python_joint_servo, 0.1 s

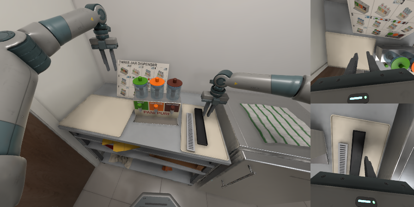R joints 99 50 -108 102 -87 78 -119, 607 -315 71, 0 0 -100, -17 -98 0, 16. L joints 108 28 -94 54 -80 103 -148, 758 297 306, 0 0 -100, 11 -99 0, 34. Torso joints 630. Base. Head 2 42. Camera 140 3 581, 74 3 -67, 4 -100 0
right.servo_j([1.725, 0.870, -1.883, 1.773, -1.515, 1.363, -2.084])
right.gripper.move(0.016)
left.servo_j([1.885, 0.491, -1.634, 0.935, -1.398, 1.795, -2.578])
left.gripper.move(0.034)
torso.move(0.630)
base.move(0.000, 0.000, 0.000)
head.move(0.036, 0.734)

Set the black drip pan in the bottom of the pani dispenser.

right.servo_j([1.670, 0.862, -1.900, 1.762, -1.559, 1.311, -2.077])
left.servo_j([1.883, 0.492, -1.635, 0.938, -1.398, 1.793, -2.576])
torso.move(0.631)
